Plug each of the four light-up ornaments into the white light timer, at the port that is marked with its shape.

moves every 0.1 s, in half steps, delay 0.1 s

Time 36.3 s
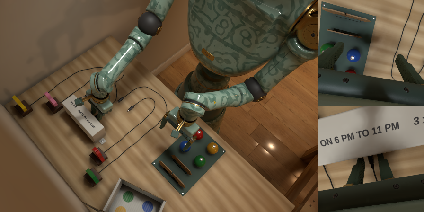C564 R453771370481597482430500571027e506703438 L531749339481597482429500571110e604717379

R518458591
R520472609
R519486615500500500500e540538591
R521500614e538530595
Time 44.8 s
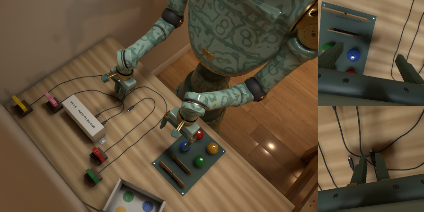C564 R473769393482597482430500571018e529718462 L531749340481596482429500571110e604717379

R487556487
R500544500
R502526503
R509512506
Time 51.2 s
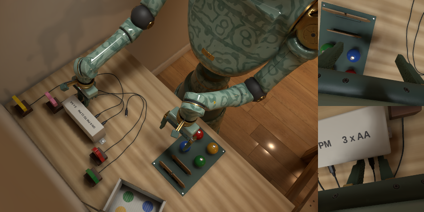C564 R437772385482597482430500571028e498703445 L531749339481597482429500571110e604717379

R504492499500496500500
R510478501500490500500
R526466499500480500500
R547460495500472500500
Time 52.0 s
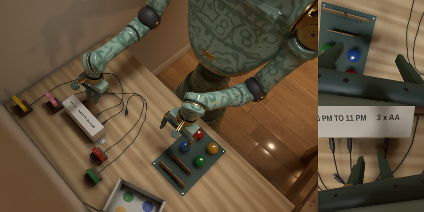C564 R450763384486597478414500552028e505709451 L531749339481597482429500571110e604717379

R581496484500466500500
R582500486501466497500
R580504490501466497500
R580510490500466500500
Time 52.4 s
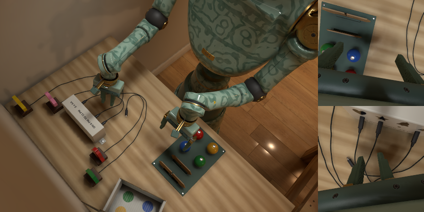C564 R469762380493597475403500526028e515714455 L531749339481597482429500571110e604717379

R572516495500468500500
R556520501499474498500
R535518505499482498500
hold
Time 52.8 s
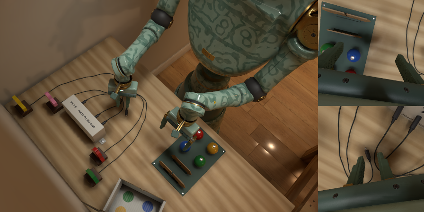C564 R481765379498597474400500507028e518715457 L531749339481597482429500571110e604717379

hold
R500500500
hold
R501510490500498500491
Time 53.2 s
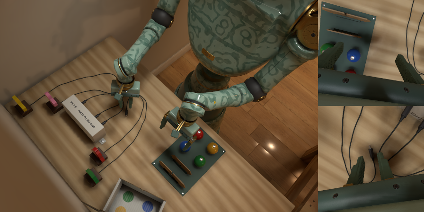C564 R483766380499596474400500504028e519716458 L531749339481597482429500571110e604717379

R502530467500496500500
R503548462500496500500
R502556477
R501550494
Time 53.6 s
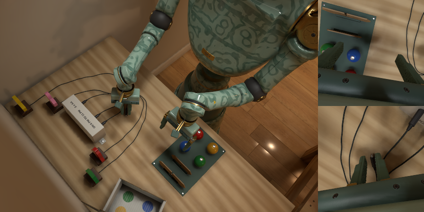C564 R484773374500597474400500501019e517714454 L531749339481597482429500571110e604717379

R499534503
R500520507
R498510516
R500506524
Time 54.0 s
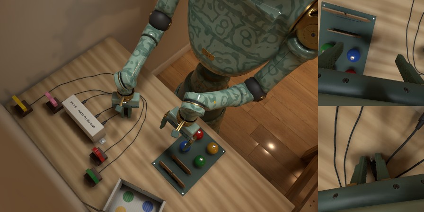C564 R484780375500596474400500501019e516714453 L531749339481597482429500571110e604717379

R499504527
R501502523
R501500512
hold
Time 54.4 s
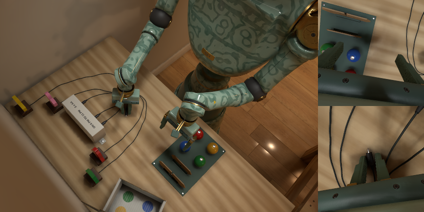C564 R484781380500596474400500501019e517715457 L531749339481597482429500571110e604717379

hold
R500500500500500500481
hold
hold
R502500499
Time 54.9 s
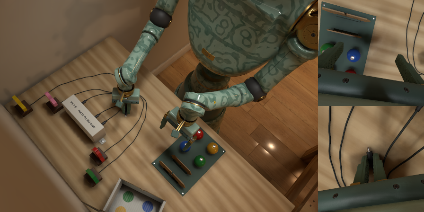C564 R483781380500596474400500501010e517715458 L531749339481597482429500571110e604717379

R502498499
R500486500500508500500
R496472501500516500500
R489454502500526500500
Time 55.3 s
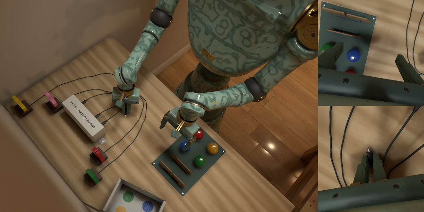C564 R483779380499596474400500505010e517715458 L531749339481597482429500571110e604717379

R481444503500534500500
R468444507500538500500
R458450509500538500500
R447460511500538500500
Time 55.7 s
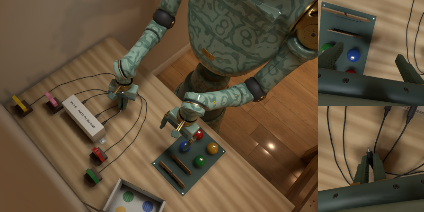C564 R477767381492596475405500532010e520716457 L531749339481597482429500571110e604717379

R440472511501538502500
R436486509501538502500
R434496506498538501500
R433508504498538501500
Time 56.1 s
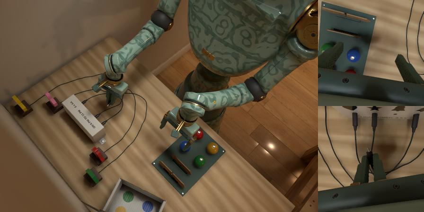C564 R466764383486596478416500554010e518715454 L531749339481597482429500571110e604717379

R435516503498536501500
R442526496500524500500
R450534490500510500500
R463532488
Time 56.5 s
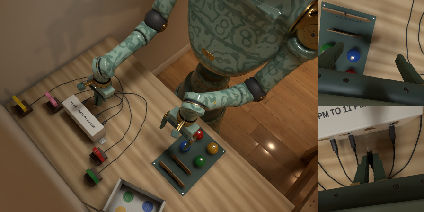C564 R453768383481596481429501571010e511711449 L531749339481596482429500571110e604717379

R479524490499500503500
R491512494
hold
hold
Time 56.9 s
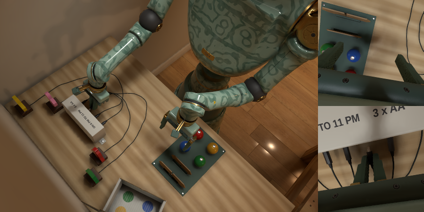C564 R449772381480596481430500571010e506708446 L531749339481597482429500571110e604717379

hold
R497500495
R493502493
R491500489
R491500489
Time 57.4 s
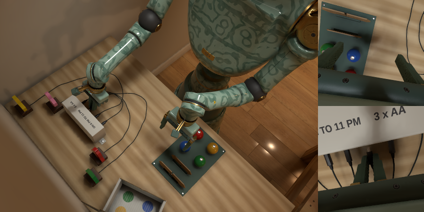C564 R448773380480596481430500571010e505707445 L531749339481597482429500571110e604717379

R488498489
R486500486
R482500483
R479500480
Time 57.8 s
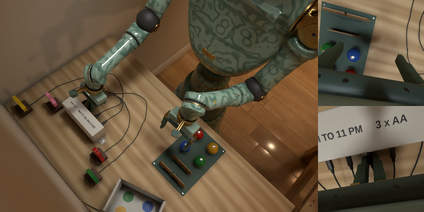C564 R446772378481596481429500571010e503704442 L531749340481596482430500571110e604717379

hold
hold
hold
R494500494497500502500
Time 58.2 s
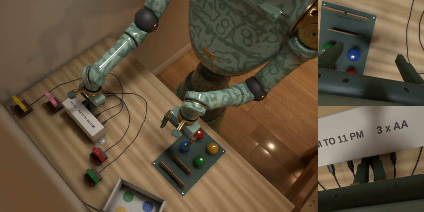C564 R445773378482597482430500571010e501702440 L531749340481596482430500571110e604717379

R500498500498500501500
R501498502
hold
hold
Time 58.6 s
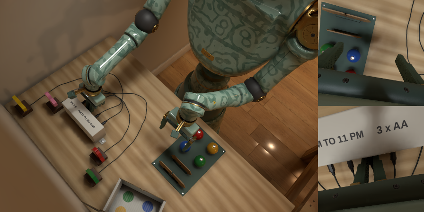C564 R445773378482597482430500571010e502703441 L531749339481597482429500571110e604717379

hold
R500498500500500500518
hold
hold
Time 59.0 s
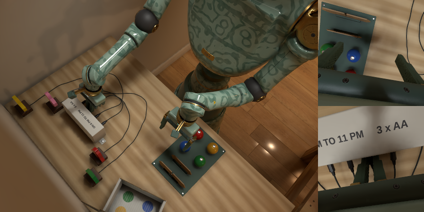C564 R445772378482597482430500571028e502703441 L531749339481597482429500571110e604717379

hold
R501498502
R506480506498500501500
R512458511497500502500
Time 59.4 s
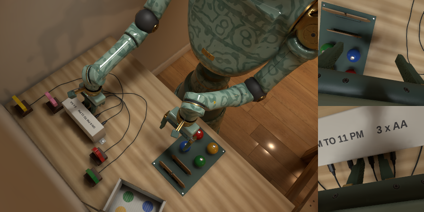C564 R446771378481597482430500571028e503704442 L531749339481597482429500571110e604717379

R526436524495500503500
R541426540494500506500
R554432555494500506500
R560444561494500506500
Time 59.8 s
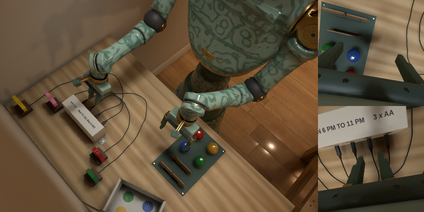C564 R452759384478595478430500571028e511710449 L531749339481597482429500571110e604717379

R557460556494500506500
R545474545
R527488525498500501500
hold
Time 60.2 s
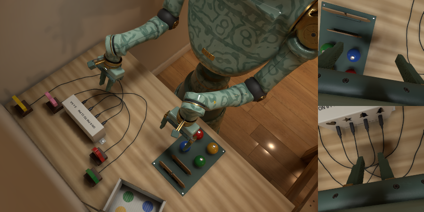C564 R462751395474593475430500571028e524717459 L531749339481597482429500571110e604717379

hold
hold
hold
hold
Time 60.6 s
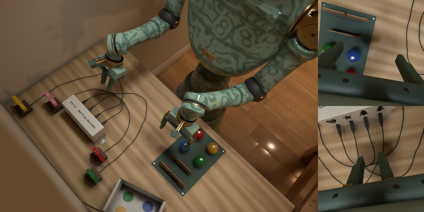C564 R463751395475593475430500571028e525717460 L531749339481597482429500571110e604717379

hold
hold
hold
hold
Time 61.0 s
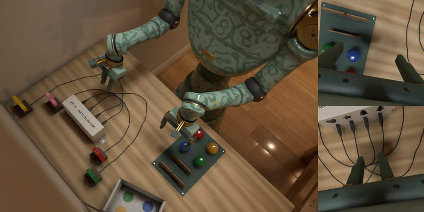C564 R463751395475593475430500571028e525717460 L531749339481597482429500571110e604717379

hold
hold
hold
hold
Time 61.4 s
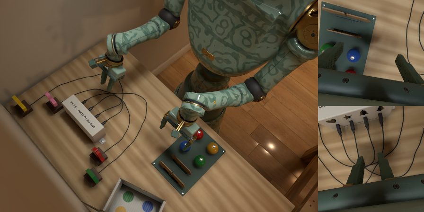C564 R463751395475593475430500571028e525717460 L531749339481597482429500571110e604717379

done
